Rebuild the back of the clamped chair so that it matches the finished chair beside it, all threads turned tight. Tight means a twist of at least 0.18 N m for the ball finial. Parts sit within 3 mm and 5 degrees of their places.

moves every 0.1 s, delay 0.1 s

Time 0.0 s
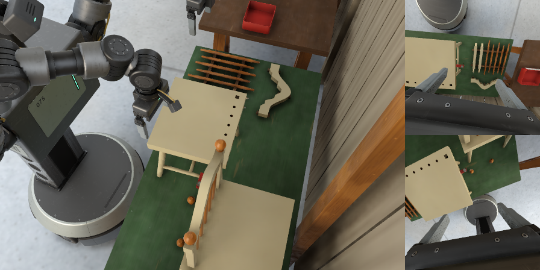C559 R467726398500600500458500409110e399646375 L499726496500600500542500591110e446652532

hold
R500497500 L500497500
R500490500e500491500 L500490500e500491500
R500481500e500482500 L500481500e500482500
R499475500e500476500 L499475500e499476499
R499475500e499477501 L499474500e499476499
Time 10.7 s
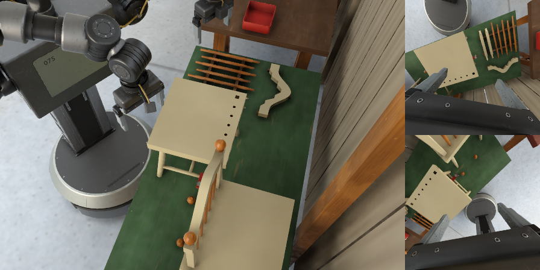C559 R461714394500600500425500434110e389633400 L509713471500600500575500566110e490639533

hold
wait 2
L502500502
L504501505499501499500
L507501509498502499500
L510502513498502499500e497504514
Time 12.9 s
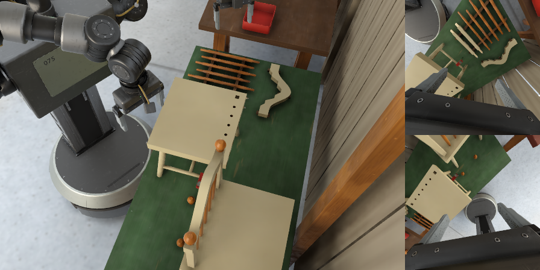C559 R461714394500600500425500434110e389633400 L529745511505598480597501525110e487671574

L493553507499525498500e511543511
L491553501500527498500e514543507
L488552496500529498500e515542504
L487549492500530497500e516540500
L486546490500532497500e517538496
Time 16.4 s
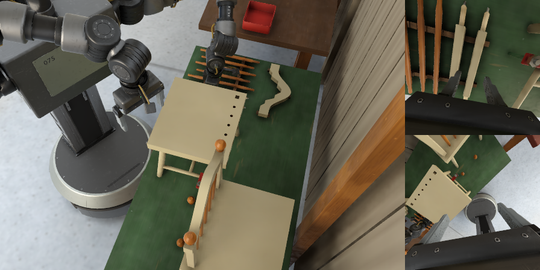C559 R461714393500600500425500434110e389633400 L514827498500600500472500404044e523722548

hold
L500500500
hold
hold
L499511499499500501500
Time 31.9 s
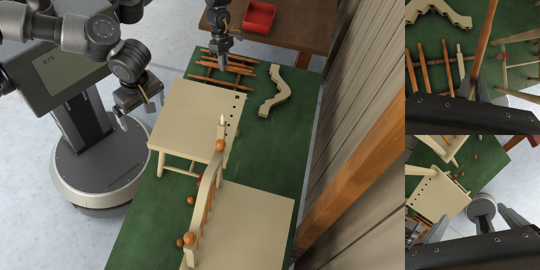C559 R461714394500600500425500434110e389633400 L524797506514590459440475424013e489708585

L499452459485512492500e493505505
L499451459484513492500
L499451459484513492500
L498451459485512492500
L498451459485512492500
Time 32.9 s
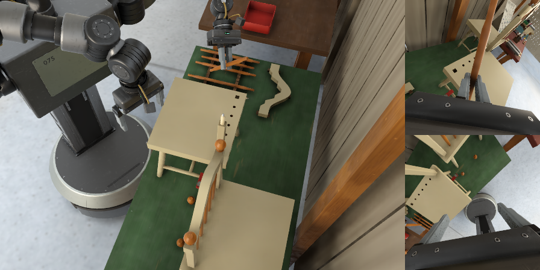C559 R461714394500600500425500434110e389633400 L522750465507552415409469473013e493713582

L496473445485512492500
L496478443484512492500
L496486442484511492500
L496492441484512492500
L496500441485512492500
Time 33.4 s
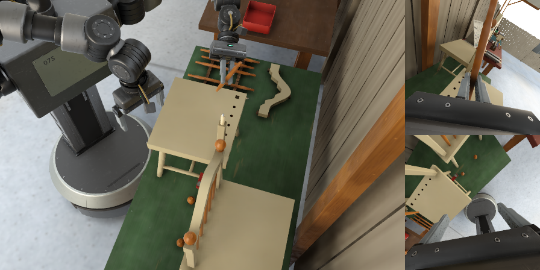C559 R461714394500600500425500434110e389633400 L520737437494529404402479500013e512714566

L496506442485511492500
L496510444485511492500
L496514448486510493500e525518442
L497518463489508495500e516517456
L497519478493505496500e509514470
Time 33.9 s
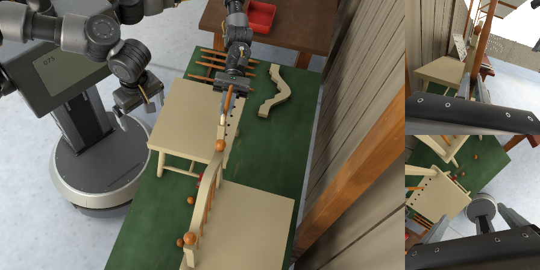C559 R461714393500600500425500434110e389633400 L518739409476506403403495523013e528720539

L499513492496502498500
L499505498
L500500500500500500500
hold
hold
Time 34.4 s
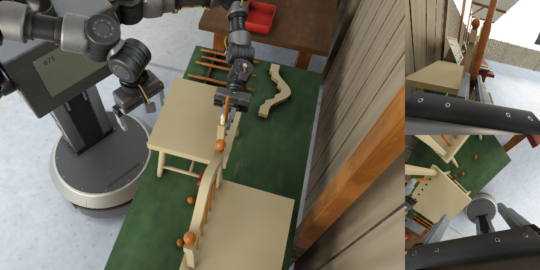C559 R461714394500600500425500434110e389633400 L517744403472500404404500528013e530724531

L500502500
L500504500
L500506500
L500506500
L500506500
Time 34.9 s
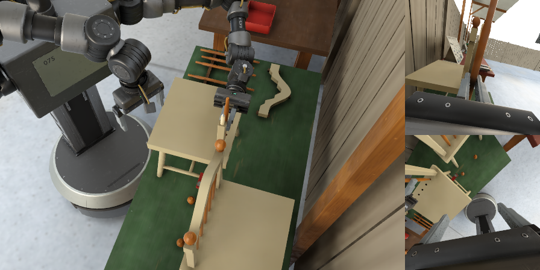C559 R461714394500600500425500434110e389633400 L517746403472500404404500528013e530725530

L500506500
L499506500
L499506500
L500506500
L500506500
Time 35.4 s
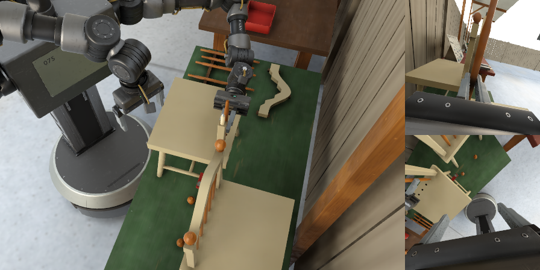C559 R461714394500600500425500434110e389633400 L517749403472500404404500528013e530726530

L500506500
L500506500
L500506500
L500506500
L500506500
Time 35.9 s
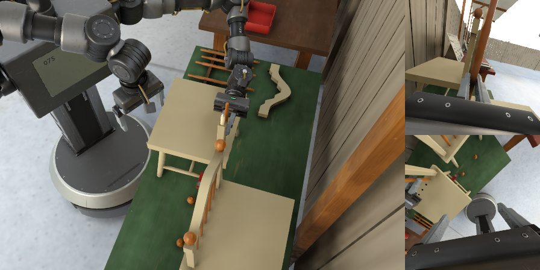C559 R461714394500600500425500434110e389633400 L517752403472500404404500528013e530728529

L500505500
hold
hold
hold
L500500500500500500500
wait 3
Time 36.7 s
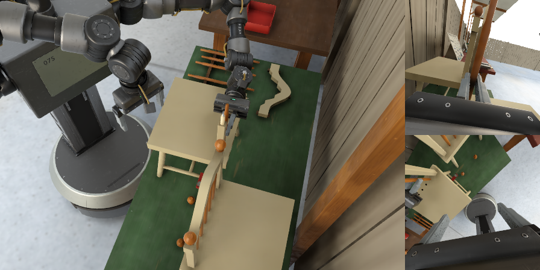C559 R461714394500600500425500434110e389633400 L517753403472500404404500528013e530728529

L500500500500500500521
hold
hold
hold
hold
hold
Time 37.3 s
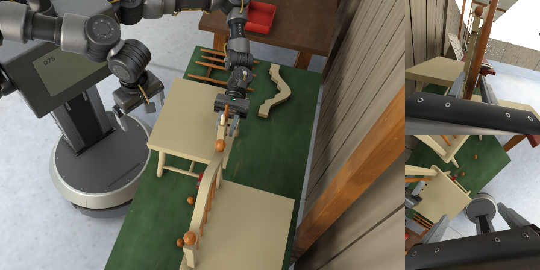C559 R461714394500600500425500434110e389633400 L517753403472500404404500528034e530728529

L501501504
L505502519502500500500
L509504535504498501500
L511505546508494504500
L510507549512490507500
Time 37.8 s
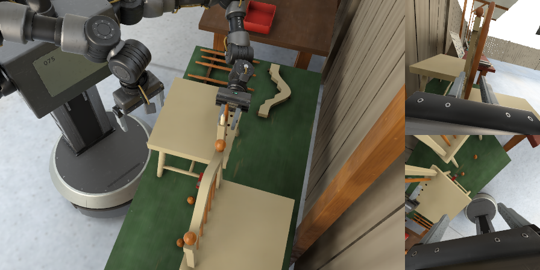C559 R461714394500600500425500434110e389633400 L520755415475505403403496525034e527725540

L507509550515488508500
L504512550515488508500
L502514551515488508500
L502515550515488508500
L502516551515488508500
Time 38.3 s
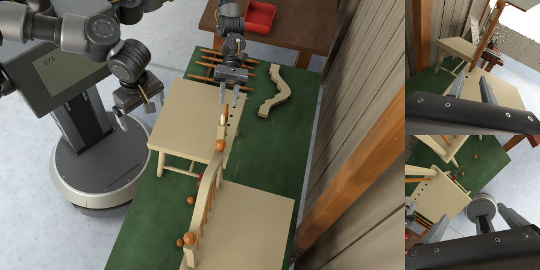C559 R461714394500600500425500434110e389633400 L523760438492525403402481503034e516718560

L502518550515488508500
L502520551516488508500e467489533
L501520549515489508500e469488527
L501522549515488509500e471488523
L501524549515488509500
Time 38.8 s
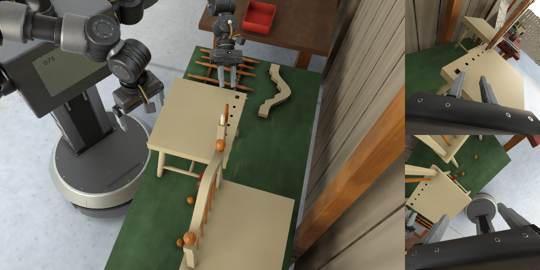C559 R461714394500600500425500434110e389633400 L524769463506549413408470477034e500711577

L501525548515488508500
L501526548516488508500
L500528547516488508500
L501529547515488508500
L500530547515488508500
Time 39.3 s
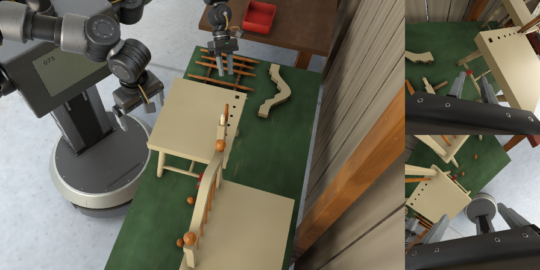C559 R461714394500600500425500434110e389633400 L524782487514571431420467450034e489704584

L500530546515488508500e494495502
L499531547516488508500
L500531546516488508500
L499531546515488508500
L499530546515488508500
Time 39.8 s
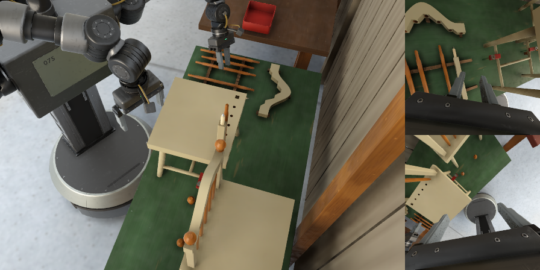C559 R461714394500600500425500434110e389633400 L524798510515588455437473427034e486700585

L499530546515488508500
L498530547516488508500
L498531547516488508500
L498532544516488509500
L498535538515488508500
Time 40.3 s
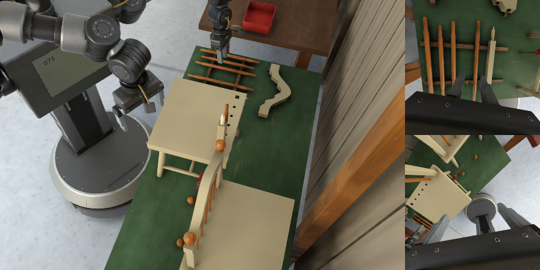C559 R461714394500600500425500434110e389633400 L523815536507599485459489409034e493701581

L498537530514489507500
L499534519510492505500
L499526509506495503500
L499514503503498501500
hold
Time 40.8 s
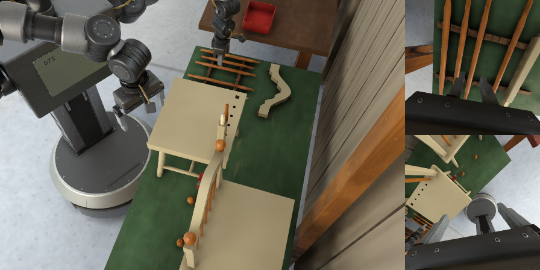C559 R461714394500600500425500434110e389633400 L523829545500600500471500404034e502707575

hold
hold
hold
hold
L500511500
L500522499
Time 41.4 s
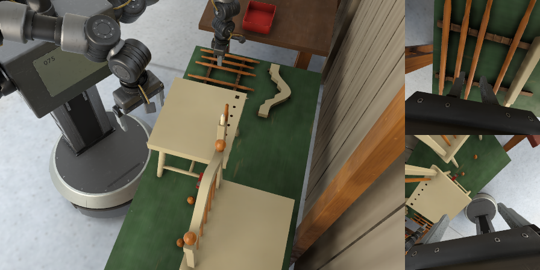C559 R461714394500600500425500434110e389633400 L523829545500600500471500404034e503708574

L499529499
L500527500
L499521501
L499515500
L499508500
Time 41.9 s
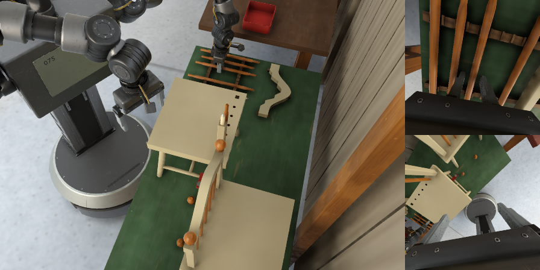C559 R461714394500600500425500434110e389633400 L523842545500600500471500404034e509715569

hold
hold
L500500500500500500466
hold
hold
hold
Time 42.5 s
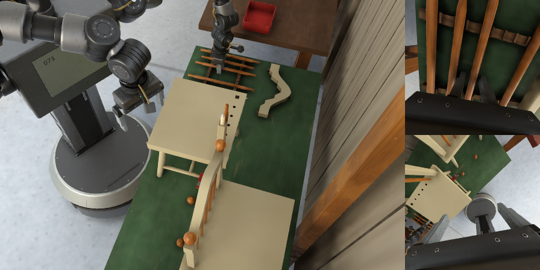C559 R461714394500600500425500434110e389633400 L523843545500600500471500404024e510717568

hold
hold
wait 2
L500482498498501500500
L501465496496502498500e479478522
L501451489492506496500
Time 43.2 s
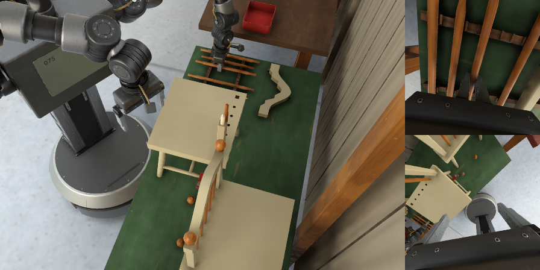C559 R461714394500600500425500434110e389633400 L523839544500600499470499404013e509715569

L500449480488510494500
L501450470486512493500
L502454462485512492500
L502456458484512492500
L501455457484512492500e476487514
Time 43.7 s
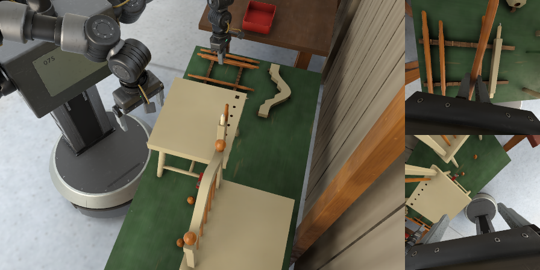C559 R461714394500600500425500434110e389633400 L524815531510597477454484413013e494702581

L501455457484512492500e478492512
L501455456484512491500e481496509
L500456457485512492500e484496508
L500455457485512492500
L500456457485512492500
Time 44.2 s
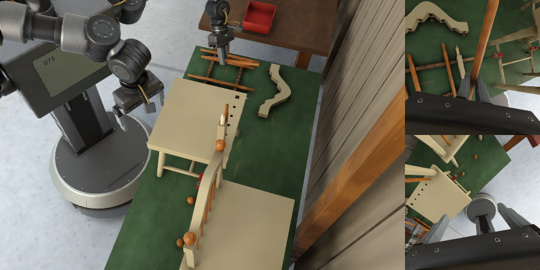C559 R461714394500600500425500434110e389633400 L524793510515586451434472430013e484697586

L499456458484512492500
L500455457484512492500
L499454458484512492500
L499455457485512492500
L498455457485512492500e508512497
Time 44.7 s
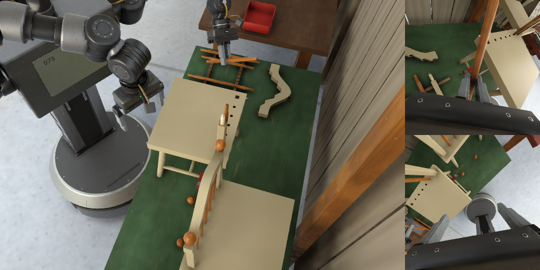C559 R461714394500600500425500434110e389633400 L524771489513567427418467454013e481698587

L499458455485512492500e514516495
L499461454484512492500
L499464450484512492500
L498467448484512492500
L498471446485512492500
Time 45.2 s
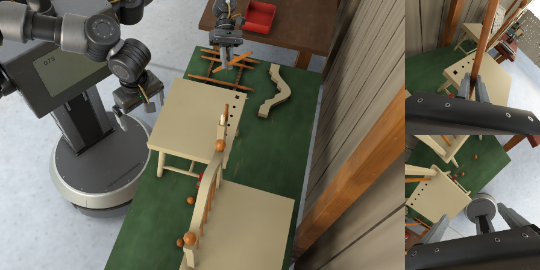C559 R461714394500600500425500434110e389633400 L523750463503543410406471484013e493706582

L498476446485512491500
L497481445485512491500
L497485444485511492500
L497490443485511492500
L497494443485512492500
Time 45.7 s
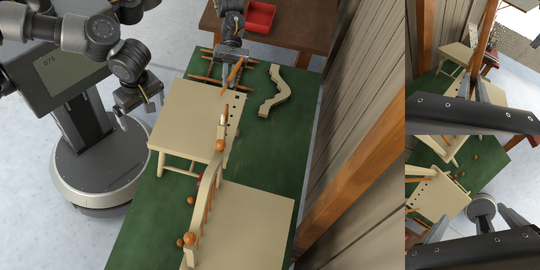C559 R461714394500600500425500434110e389633400 L522741438489521403402483507013e509713568

L497498444485512492500
L498502448486511493500
L498509462489508495500e521516458
L498514477492505496500e512513472
L499510491
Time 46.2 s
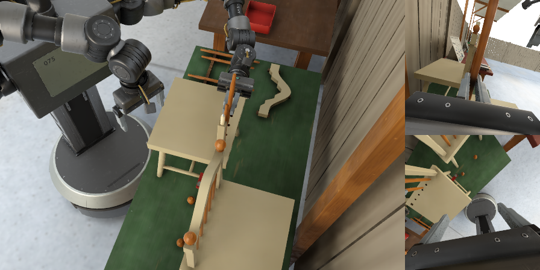C559 R461714393500600500425500434110e389633400 L520742414473502404404498527013e525723543

L499505497
hold
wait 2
L499502500
L499504501
L499506501
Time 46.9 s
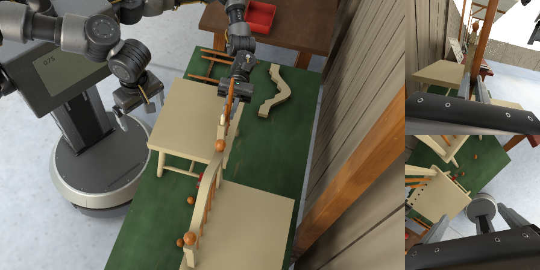C559 R461714394500600500425500434110e389633400 L520744413472500404404500528013e527725540

L499506500
L499506500
L499506500
L500506500
L500506500
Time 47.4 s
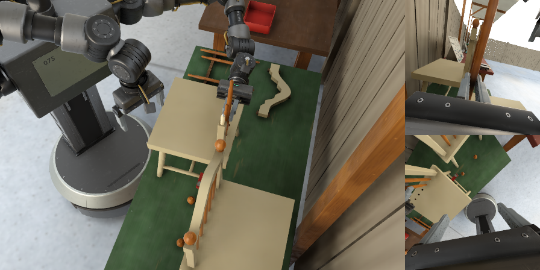C559 R461714393500600500425500434110e389633400 L520747413472500404404500528013e527726540

L500506500
L499506500
L499507500
L500507500
L500506500
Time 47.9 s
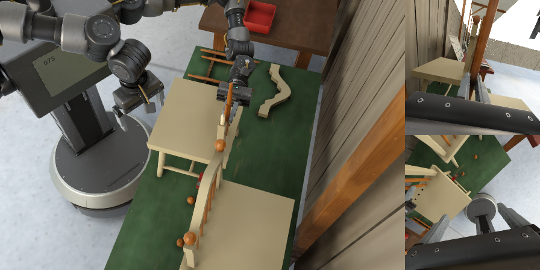C559 R461714394500600500425500434110e389633400 L520751413472500404404500528013e527728539

L500505500
L499505500
L499504500
hold
hold
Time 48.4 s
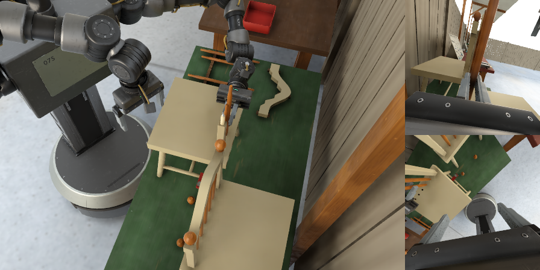C559 R461714394500600500425500434110e389633400 L520753413472500404404500528013e527729539

L500500500500500500500
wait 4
L500500500500500500521
hold
hold
hold
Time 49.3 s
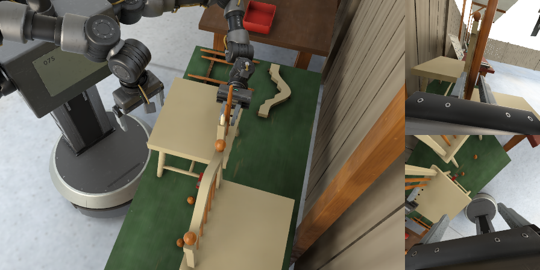C559 R461714394500600500425500434110e389633400 L520753413472499404404500528034e527729539

hold
hold
L502501508501500500500
L506502523502500501500
L509503537505497503500
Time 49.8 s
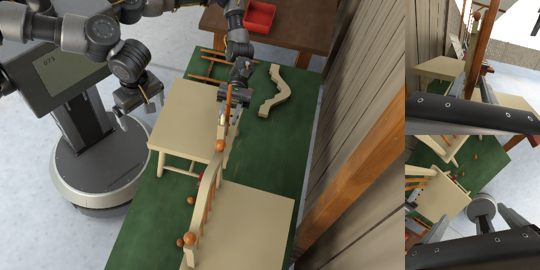C559 R461714393500600500425500434110e389633400 L521753415472500404404500528034e527729539

L509502543509492505500
L506502544513489507500
L503503543515488508500
L500504543515488508500
L498506543515489508500
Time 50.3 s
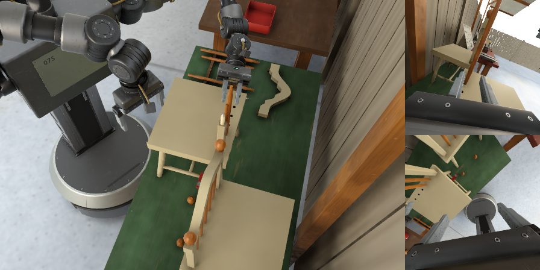C559 R461714394500600500425500434110e389633400 L524755436486516402402486512034e517719559

L497509545515489508500
L496512543515489508500
L496516543515488508500
L496519542515488508500e471484523
L497522542516488508500e473486520
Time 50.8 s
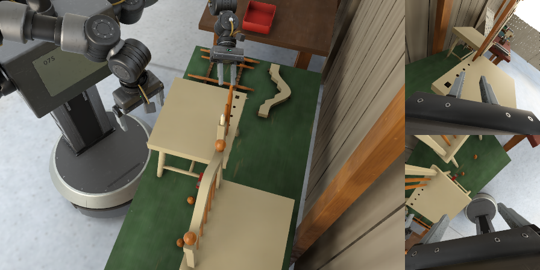C559 R461714394500600500425500434110e389633400 L522760458502540408405473486034e502708575

L497523540515488508500
L496526539515488508500
L496529538515488509500
L496530537516488509500
L497532536516488508500
